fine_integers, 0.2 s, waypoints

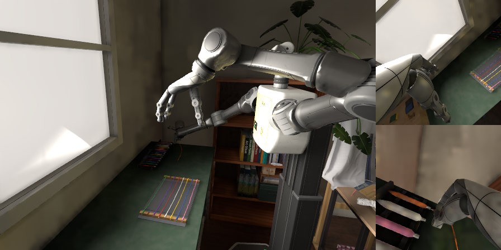R 603 -764 19, 25 -4 -97, -18 -98 -1, 0, tips 18 43 123, 19 58 123, 7 48 70, -11 45 63. L 482 379 548, 0 1 -100, -94 34 0, 104, tips 9 10 133, 25 -112 135, 6 -113 135, -11 -113 131. Base. Camera 451 1007 718, 2 -96 -29, -100 -3 2
60286,-76444,1869,30854,-2853,3993,0,1836,4296,12267,1936,5825,12346,677,4803,7001,-1075,4535,6259,48218,37941,54821,-18030,25689,63,10370,876,997,13307,2488,-11244,13485,650,-11258,13531,-1132,-11325,13128,0,0,0

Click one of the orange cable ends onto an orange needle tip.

60419,-76452,1942,30850,-2844,4002,57,1837,4852,12021,2063,5360,12102,668,4830,6968,-1076,4520,6254,48210,37953,54822,-18034,25695,68,10370,876,997,13307,2488,-11244,13485,650,-11258,13531,-1132,-11325,13128,15,-7,-1
